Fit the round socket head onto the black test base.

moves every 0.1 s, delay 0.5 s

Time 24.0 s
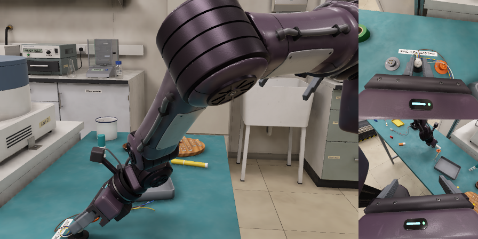C514 R564534459443567452426484565110e659516533 L446599406425566506507499600021e510504338

L504494500500500500524
L509483499
L515473499
L522468498e513492485
L526469497e514493485
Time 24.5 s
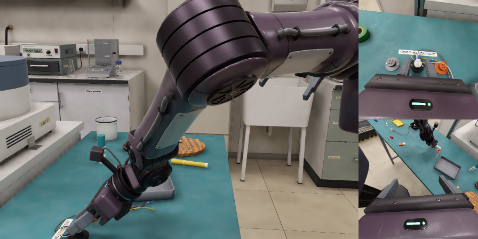C514 R564534459443567452426484565110e659516533 L446598406425566506507499600036e510504338

L527472497e512495487
L524478498
L519484498
L513490499
L506496499
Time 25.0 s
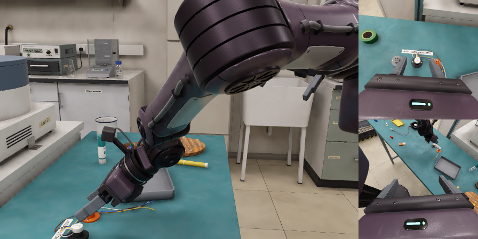C514 R564534459443567452426484565110e659516533 L453586405425566506508499600060e514500332

hold
hold
hold
hold
hold
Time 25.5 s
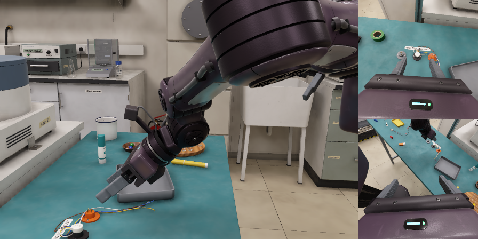C514 R564534459443567452426484565110e659516533 L463577405425566506508499600060e520498327

hold
hold
hold
hold
hold
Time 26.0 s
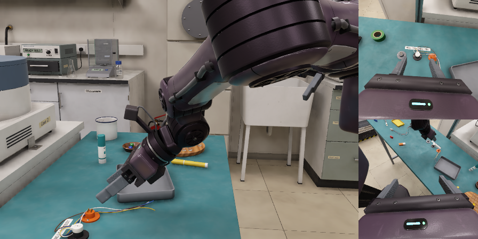C514 R564534459443567452426484565110e659516533 L463577404425566506507499600060e520498327

hold
hold
hold
hold
hold
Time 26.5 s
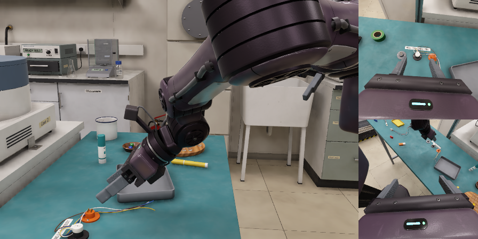C514 R564534459443567452426484565110e659516533 L463577405425566506507499600060e520498327

done
